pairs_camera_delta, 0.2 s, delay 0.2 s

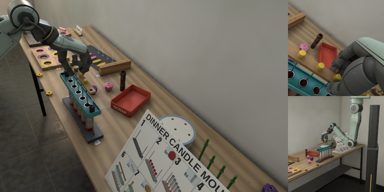R -261 -98 787, -6 78 63, 83 -31 47, 18, tips 20 37 149, 31 74 150, 8 75 150, -14 51 67. Base. Camera 689, 11 -78 -61

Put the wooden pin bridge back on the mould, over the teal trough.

position x=-4 y=+27 z=+22 rotation rx=+0.2 ry=+0.2 rz=-0.1 grip=-15 thumb thumb_x=+3 thumb_y=+25 thumb_z=-9 index index_x=-2 index_y=-13 index_z=-5 middle middle_x=+0 middle_y=-12 middle_z=-5 ring ring_x=+0 ring_y=+0 ring_z=+0 | base forward=+0 left=+0 turn_left=+0.0
